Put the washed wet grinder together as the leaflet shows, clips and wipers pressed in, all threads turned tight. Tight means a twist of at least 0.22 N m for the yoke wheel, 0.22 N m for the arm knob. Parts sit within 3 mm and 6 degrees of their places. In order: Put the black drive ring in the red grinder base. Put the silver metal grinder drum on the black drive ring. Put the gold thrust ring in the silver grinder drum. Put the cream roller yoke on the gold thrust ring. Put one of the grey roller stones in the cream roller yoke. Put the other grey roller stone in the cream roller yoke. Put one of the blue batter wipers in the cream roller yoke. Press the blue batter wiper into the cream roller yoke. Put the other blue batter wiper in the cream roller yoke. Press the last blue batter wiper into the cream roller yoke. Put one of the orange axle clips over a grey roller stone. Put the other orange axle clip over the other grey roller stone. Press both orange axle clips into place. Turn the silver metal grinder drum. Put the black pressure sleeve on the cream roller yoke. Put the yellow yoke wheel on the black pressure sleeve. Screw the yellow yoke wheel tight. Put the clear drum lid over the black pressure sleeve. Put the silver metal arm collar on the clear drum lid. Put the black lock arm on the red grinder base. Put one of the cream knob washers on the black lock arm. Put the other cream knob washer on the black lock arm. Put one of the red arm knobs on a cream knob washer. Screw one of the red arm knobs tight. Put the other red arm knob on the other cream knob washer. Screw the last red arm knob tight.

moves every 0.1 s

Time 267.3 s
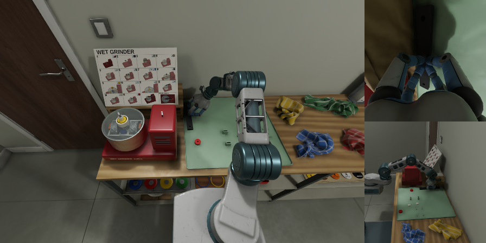C552 R514686408449586498565538434011t500484657i515500657m500515657r484500657e557589355

R516500502i502500501m500502501
R514499501i500500499
R512500501i499500500m500499500
R507500501
hold
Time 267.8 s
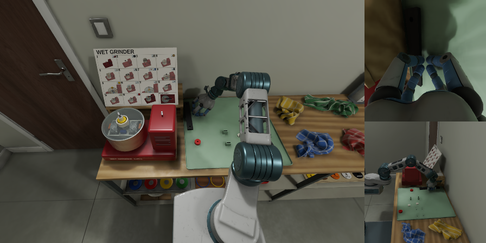C552 R520686409449586498565538434013t500484657i516500658m500517658r484500657e561590355

hold
hold
R500496500
R500493500
R500490499
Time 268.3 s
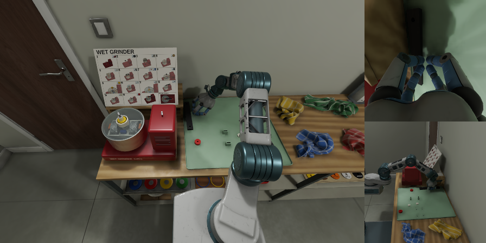C552 R520684409449586498565538434013t500484657i516500658m500516658r484500657e561589355

R500489499500500499500t500493501i506500500m500506500r494500501
R499487500500500495500t500481501i518500500m500518500r482500501e495489494
R497487500500500489500t500479500i526500500m500526500r474500500e486484491
R495488500501500480500t500480500
R493489500501500473500i512500499
